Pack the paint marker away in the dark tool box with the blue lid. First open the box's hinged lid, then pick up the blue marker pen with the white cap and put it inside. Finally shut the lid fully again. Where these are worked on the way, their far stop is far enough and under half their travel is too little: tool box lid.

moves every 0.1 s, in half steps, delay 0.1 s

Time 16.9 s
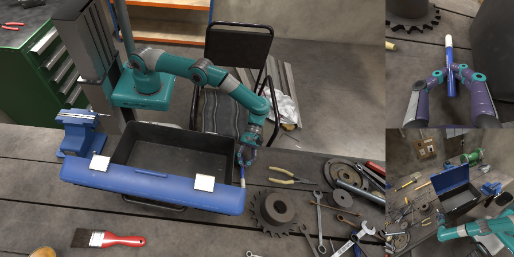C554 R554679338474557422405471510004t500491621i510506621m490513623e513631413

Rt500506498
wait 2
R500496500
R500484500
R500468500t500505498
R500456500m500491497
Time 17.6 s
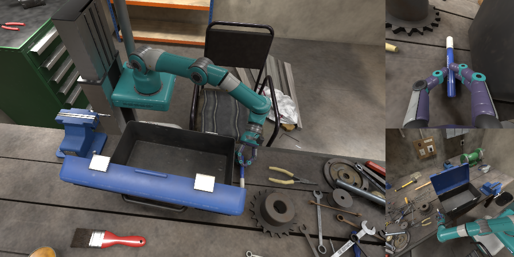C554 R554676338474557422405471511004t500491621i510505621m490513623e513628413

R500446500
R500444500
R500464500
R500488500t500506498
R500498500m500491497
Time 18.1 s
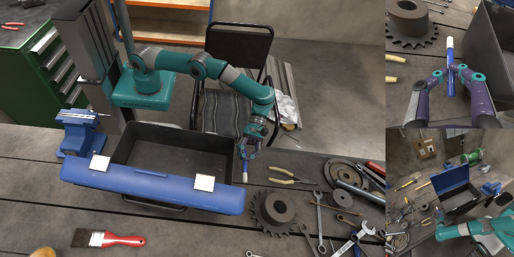C554 R554665338474557422405471511004t500491621i510505621m490512623e512624414

hold
R501494497500498500500t500507497i500499500m500490497
R506464489502488499500
R509430481503478501500
R502412475503472501500
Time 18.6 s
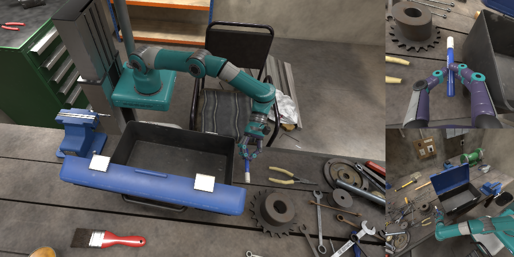C554 R555658336480558421404470502003t500491622i510505621m490512623e510618413

R495410469504466500500
R483416468504464500500
R474426472504464500500
R465438477504462500500
R457446478503462501500t500506498m500491497
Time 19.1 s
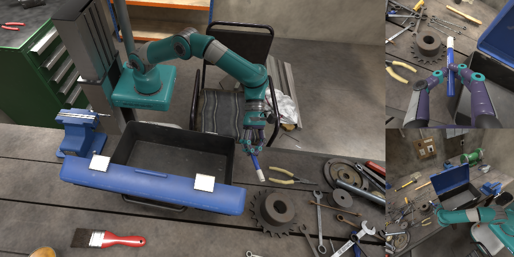C554 R552638329504561421408470473003t500491622i510504621m490512623e499601413

R454454482503466501500
R453464484504468500500
R456476490504470500500t500505498i500501501m500492498
R459482493503476501500m500493498
R465488496503480501500t500504498i500502501
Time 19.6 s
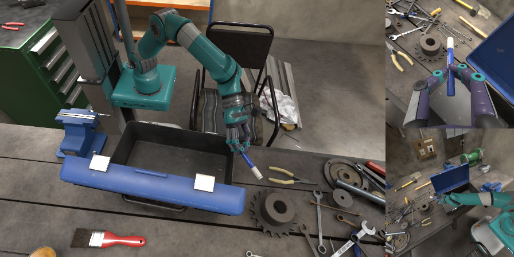C554 R540628325527563427421471446004t500491622i510505621m490512624e482586414

R468494497504482500500t500503499m500494498
R471496498504484500500t500502499i500502501m500495498
R473496499503484501500t500502499i500502501
R476498500500486500500t500502499
R476500500500488500500
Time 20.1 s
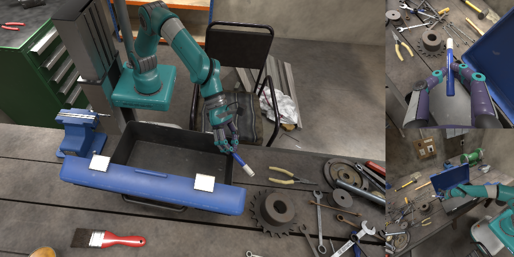C554 R532626324538565434431472433006t500489622i510507622m490512623e473581415

R477500502503488501500t500504499
R477502502503488501500t500505498i500500499m500495498
R477502502503488501500i500499499m500494498
R477504502503486501500
R477504502502486499500t500505498i500499500m500493498
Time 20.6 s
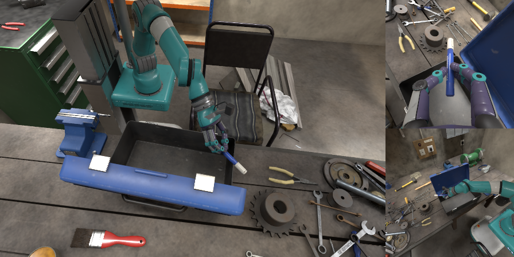C554 R525627325546566441440474424005t500490622i510507622m490512623e467579416

R475506503500488500500t500506498i500498500
R473508504501488502500t500507497m500492497
R473508504503486501500t500506498
R473510504502486499500t500505498i500501500m500493498
R471512505500486500500t500503498m500494498
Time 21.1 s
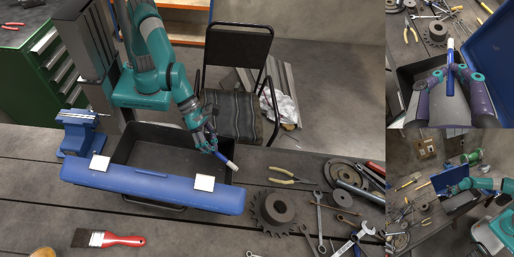C554 R518629326553567447450475417004t500490622i510505622m490512623e463578415

R468516506501484502500t500503499i500502501m500495499
R465520505503482501500t500502499i500502501
R463526506503482501500t500504499i500501500m500494498
R463530506503482501500
R461536507503482501500m500495498
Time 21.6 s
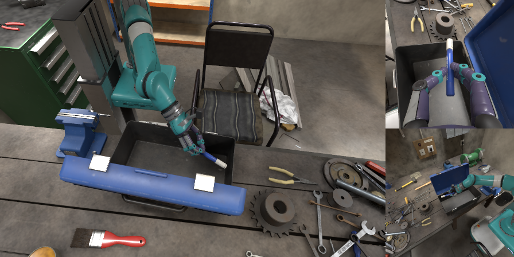C554 R509634328559568456462475411006t500489623i510507622m490512624e459578414

R461538507503484501500t500503498
R476524505500490500500t500503499i500501501
R493508503500496500500
Rt500505498i500499500m500494498
Rt500506498
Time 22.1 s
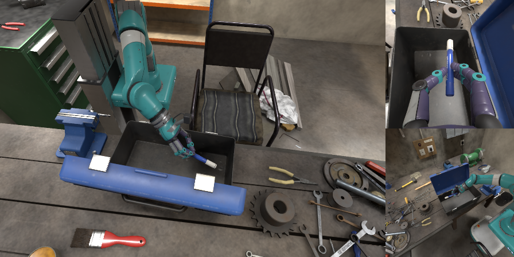C554 R503640329563568463471477407006t500489623i510508623m490511623e456579411

R502506499t500504498i500499499m500495498
R504538498
R506576499500498500500t500503499i500501500m500496498
R510596498m500495498
R509602496t500506498i500499500m500493498
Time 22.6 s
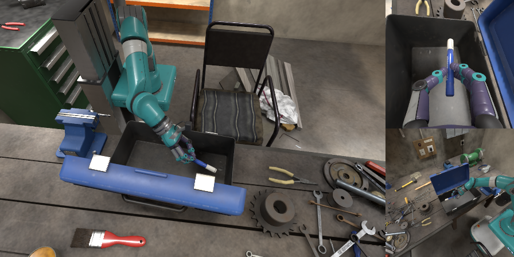C554 R504652329564568464472477407006t500489622i510507622m490512623e457581408

R507592497t500507497i500498499
R505578497
R505560497t500506498i500499500
R505546497t500504498
R504536498i500501501m500494498
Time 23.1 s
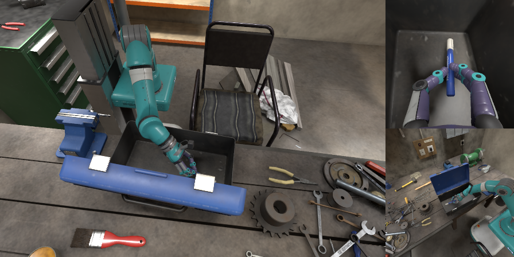C554 R506673328564568464472477407004t500491622i510506621m490512624e460590397

R502526499t500503499
R502514499m500495498
Rt500503499
Rt500503499i500502501
hold
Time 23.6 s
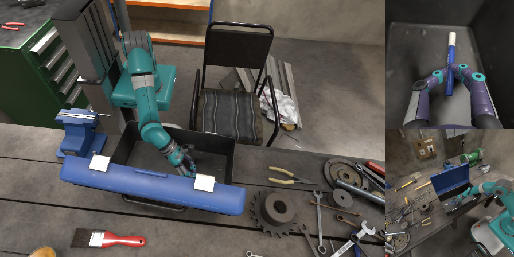C554 R506678328564568464472477407005t500490622i510506622m490512624e461593395

Rt500502500m500496499
R500498500t500501500i500499500m500499500
R500496500t500499500i500499499m500501500
R500494500t500498500i500501500m500502500
R500492500t500497500i500503500m500503500
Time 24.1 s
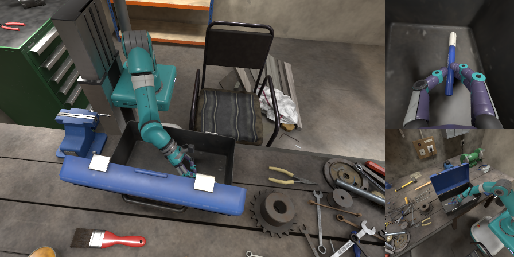C554 R506677328563568464472477407007t500489623i510507622m490513624e461593395

R498484501t500496500i500505500m500505500
R497472504t500488499i500513500m500511499
R495454504t500481499i500521501m500518499
R495438503t500478499i500525501m500520499
R493420503m500514500
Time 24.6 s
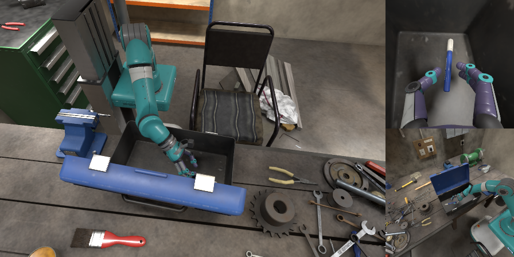C554 R506669329563568464472476407035t500474622i510522623m490526623e460589398

R491408504
R491404504496498502500m500503500
R491402500494496505500
R487402491486494513500
R483406482480494518500
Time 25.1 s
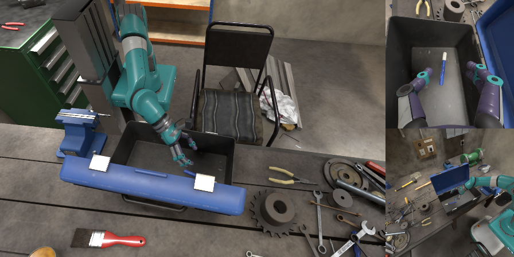C554 R503643329562569462475472407060t500462622i510536623m490536623e457580409

R479410474476496520500
R475414470475498523500
R473418466476500524500
R475420465478504524500
R474424464478508524500
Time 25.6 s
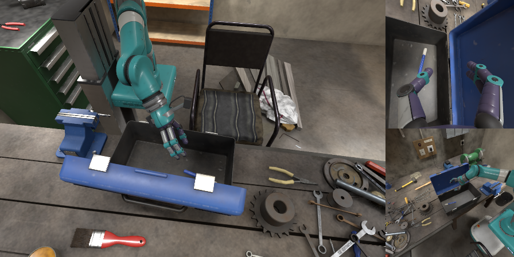C554 R496620321548571448485449416060t500462622i510536623m490537623e456577415

R472426460477510522500
R472430458477512522500
R472434454477514522500
R472444449476516520500
R474454448479518516500
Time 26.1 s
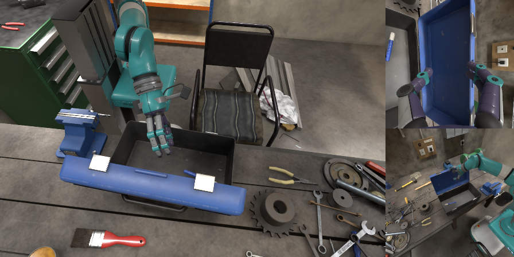C554 R487599307525565428490428431060t500462622i510536623m490537623e458580410

R480474452484516512500
R488492459489512510500
R493498475493508508500
R497500488
hold
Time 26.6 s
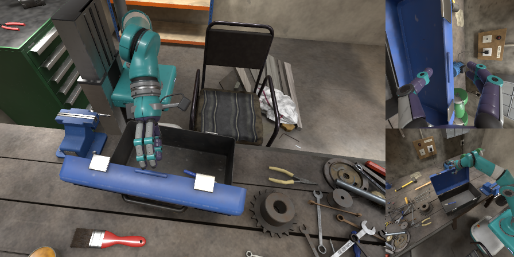C554 R484595299513560421490421439060t500462622i510536623m490537623e461585403

hold
hold
R496514482
R494530463
R492544455
R492548460500502500500
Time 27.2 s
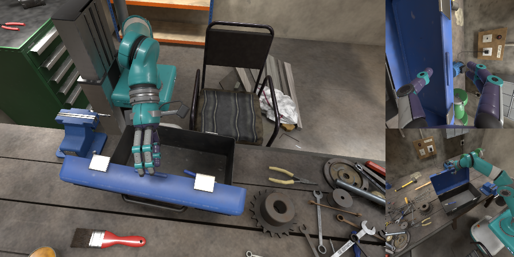C554 R483600293513560421490421439060t500462622i510536623m490537623e461590397

R493548466
R496548473
R497542484
R499534494
R503514516
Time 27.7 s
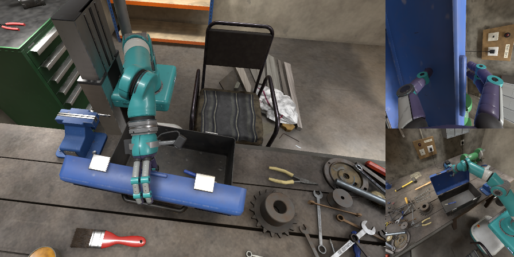C554 R481611286512560421489421439060t500462622i510536623m490537623e461594394

R507494539
R511482561
R514478573i500497500
R516482581501504502500i500495500
R515488584501508506500i500493501m500497500
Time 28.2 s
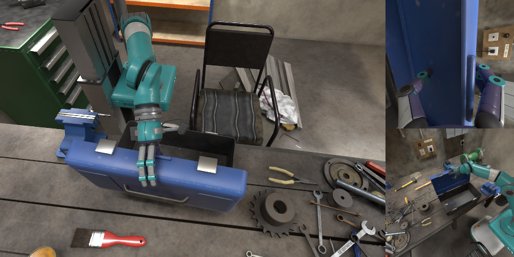C554 R484609300512559420489421440064t500462622i510542623m490539623e460580410

R517492578502510508500
R514496568502510510500i500493500
R512502558500512509500i500495500m500499500
R511504552495512509500
R509506547493510510500i500501500m500501500
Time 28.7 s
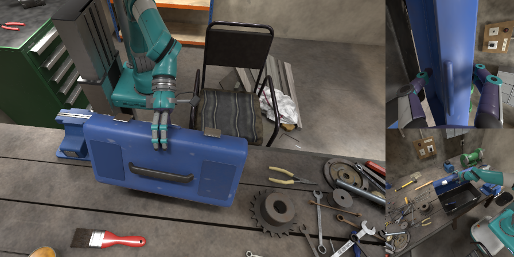C554 R487608317501559420489420441059t500462622i510535623m490536623e460574423

R509508542493508508500i500502500
R509514542492508506500i500503500
R510518544490510507500
R509522549491510509500
R510528550491510509500
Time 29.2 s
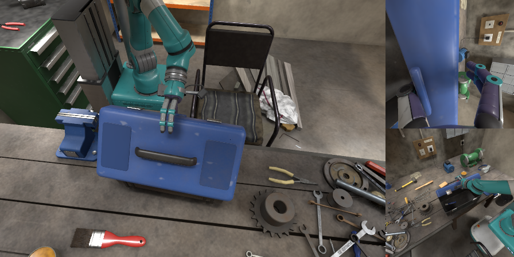C554 R489612331488551415491414449060t500462622i510536623m490537623e460571434

R511538557488512508500t500501501
R514546562488514508500
R513556567489514510500
R514566562491514509500
R512568554494512505500t500502500
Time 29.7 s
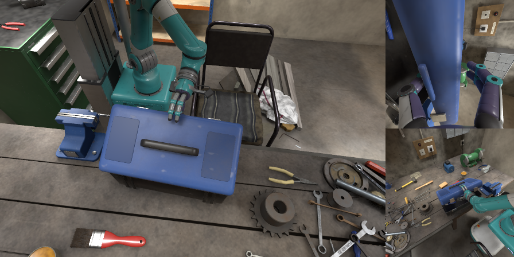C554 R492623346476541412493409459061t500461623i510536623m490537623e462571436

R509566547497510504500
R505556535
R506544526t500503499
R504530522504500500500
R503518521511500499500t500504499
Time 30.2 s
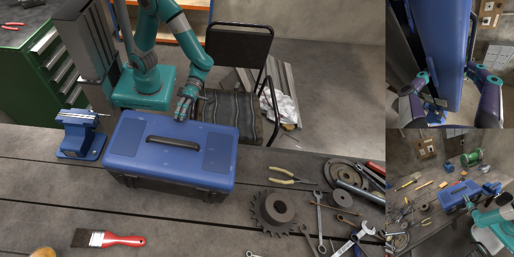C554 R494640358469537413493407463062t500461622i510536623m490537623e472574434

R501508513518500496500
R500502504522500496500t500502500
R499508498522500496500t500499500
R500518496516500497500
R500522496508500498500
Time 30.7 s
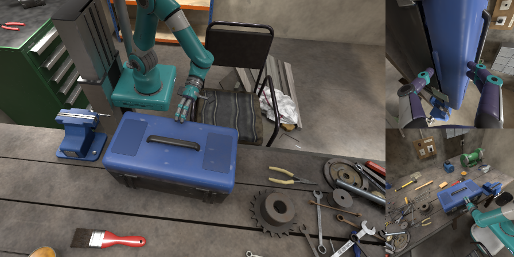C554 R495642360470552420491415448060t500464622i510538623m490537623e469573435

R500522496i500497500
R500514496m500498500
Ri500494500
Ri500492501m500494501
Ri500491501m500493501
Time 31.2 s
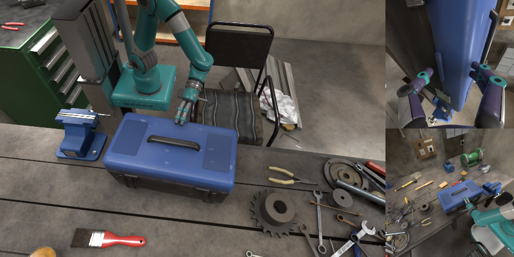C554 R495645360470553420490415448065t500463622i510543622m490541623e470573434

R500504496t500494501i500496502m500498501
R499486498t500487501i500503502m500506501
R500464504i500505502m500508501
R501442513504500498500i500507500m500508500
R504430522504500500500t500497499
R505426529504500500500
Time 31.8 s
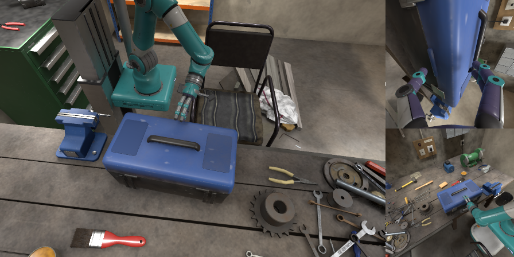C554 R495638362470554421490416446082t500451623i510547624m490548624e466571437

R506428532
R505436531502502499500i500501499
R506448526503500501500
R503470516503500501500
hold
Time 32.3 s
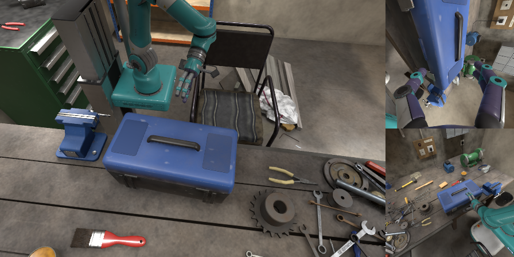C554 R497619370471557423490418443084t500450622i510549623m490549624e457569444

hold
hold
hold
hold
hold
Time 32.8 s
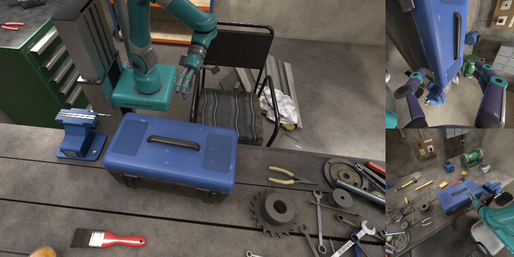C554 R496619370470557423490418443085t500450622i510549623m490549624e457569444

hold
hold
hold
hold
hold
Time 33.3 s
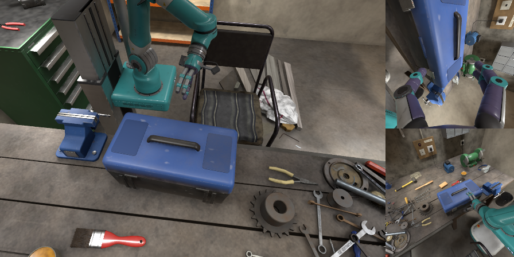C554 R496619370470557423490418443085t500450622i510549623m490549624e457569444

done
